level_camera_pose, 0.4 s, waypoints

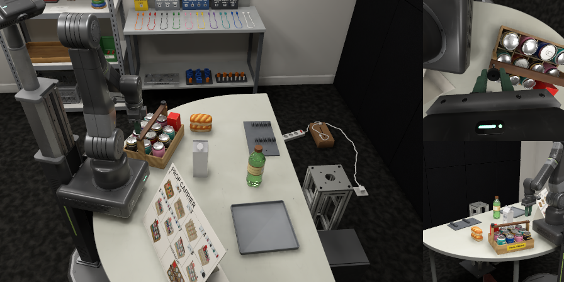R -305 961 1192, 0 100 0, -6 0 100, 26. Base. Camera 1184, 1 65 76, 100 -2 0
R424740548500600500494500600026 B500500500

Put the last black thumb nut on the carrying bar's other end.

R424744548500600500494500600016
